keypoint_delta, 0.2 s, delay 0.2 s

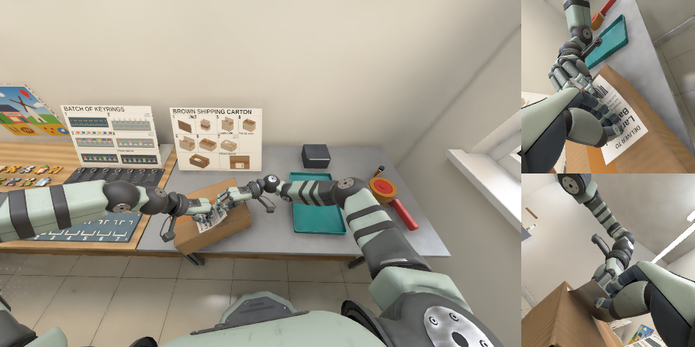R -135 536 290, -75 55 -37, -49 -84 -24, 0, tips 13 31 104, 17 42 105, 4 44 105, -11 44 102. L -188 557 264, -4 100 -3, -86 -4 -52, 3, tips 13 -31 104, 18 -46 104, 3 -46 104, -11 -48 102. Base. Head -8 50. Camera 674, 0 76 65, 100 0 0

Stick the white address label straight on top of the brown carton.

R499501500509513505493486497t500492500i500512500m500508500r500507500 L500506500503500500495500496t501486495i499505498m500503500r500503500 B500500500
